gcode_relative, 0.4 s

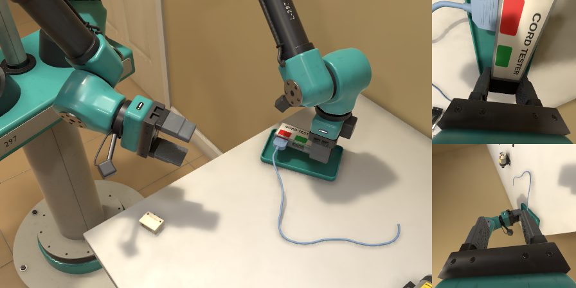R 593 -49 168, 90 35 -26, -25 -8 -97, 60. L 750 216 47, 1 0 -100, -16 99 -1, 46. Camera 973 -441 731, -43 55 -72, 78 62 1

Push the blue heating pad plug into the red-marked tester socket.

T2 G91 G1 X-0.5 Y2.1 Z-21.7 A0.0 B0.0 C0.0 S35.6
